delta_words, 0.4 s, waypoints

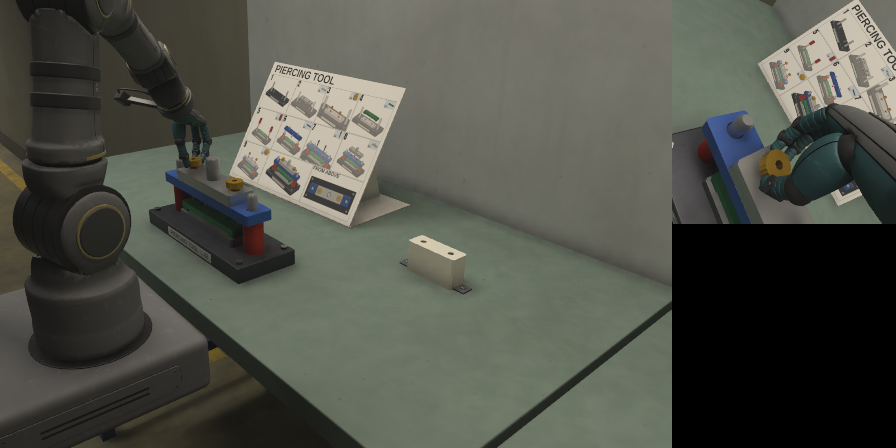R -264 352 1104, -1 100 -1, 40 1 91, 23, tips 12 23 104, 20 58 105, 5 59 105. Base. Camera 500, 1 40 92, 100 -2 0

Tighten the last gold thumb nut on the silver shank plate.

R right 1 away 1 cw 54 tipright 1 close 15t502513496i499492498m500492498 B500500500
